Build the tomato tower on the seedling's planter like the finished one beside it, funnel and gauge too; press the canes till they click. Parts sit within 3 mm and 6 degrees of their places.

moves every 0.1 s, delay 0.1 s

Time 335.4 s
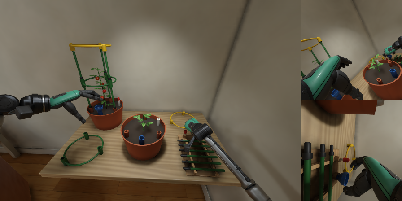C529 R570622373561569538447500585062t515509624i524585625m506585625r490540566l478539560e587598258 L436566346547580538451559436096t515509624i521398625m504397625r487397622l473402605e394586243 E496519

L496502502507501505500
L499500500504501503500
hold
hold
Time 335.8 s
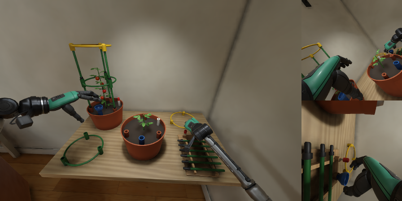C529 R570622373561569538447500585062t515509624i524585625m506585625r490540566l478539560e587598258 L435567348543579544445561443096t515509624i521398625m504397625r488397622l473402605e395587243 E496519

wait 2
R504503502
R508508505
R512512508
R514515509500501500500t500503500i500497500m500497500
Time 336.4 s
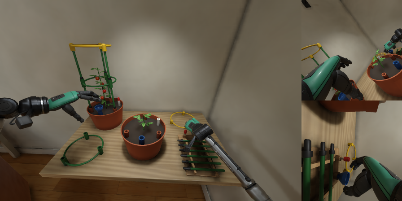C529 R573624374561569538447500585062t515509624i524585625m506585625r490540566l478539560e587598259 L435567348543579544445561443096t515509624i521398625m504397625r488397622l473402605e395587243 E496519

R511512507t500505500i500495500m500495500
R507507504m500495500
R503503502t500504500i500495500m500495500
Rt500504500i500495500m500495500
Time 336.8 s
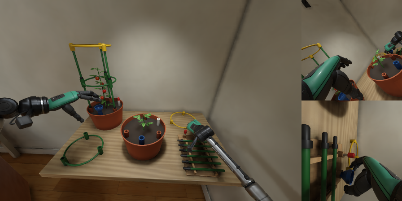C529 R577629377562569538448500585053t515513624i524581625m506581625r490540566l478539560e587597259 L435567348543579544445561443096t515509624i521398625m504397625r488397622l473402605e395587243 E496519

Rt500504500i500495500m500495500
Rt500504500i500495500m500495500
Rt500504500i500495500m500495500
R500498499t500499500i500495500m500499500
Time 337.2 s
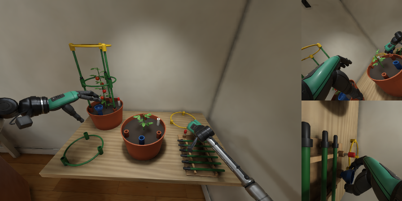C529 R577629377562569538448500585044t515516625i524575625m506575625r490540566l478539560e587597259 L435567348543579544445561443096t515509624i521398625m504397625r488397622l473402605e395587243 E496519

R500491499t500501500i500499500m500499500
R500482500t500507499i500498499m500497499r500500499l501500499
R499473500500499500500t500513498i499496499m500495498r500500497l501500497
R495467497t501515498i499494499m500494498
